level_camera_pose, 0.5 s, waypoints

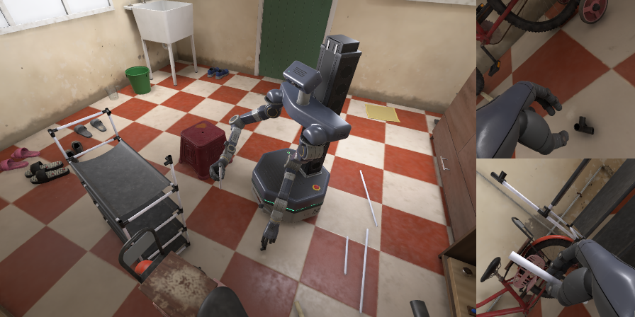R -87 923 869, 31 2 -95, -95 -1 -31, 7, tips 15 35 124, 24 57 125, 6 57 125, -11 43 56, -22 42 51. L 182 1275 708, 1 100 1, 47 -1 88, 34, tips 15 -22 124, 24 -71 125, 6 -71 125, -10 -40 66, -22 -39 59. Base. Camera 1392, 1 67 74, 100 -1 0
R478731467531502405405499469007t500500500i500500500m500500500r500500500l500500500 L545819427501600501547499588034t500500500i500500500m500500500r500500500l500500500 B500500500

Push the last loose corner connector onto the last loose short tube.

R478731467531502405405499469000t502519493i498489496m499491496l501499501 L545819425500600500547499588034 B496492500
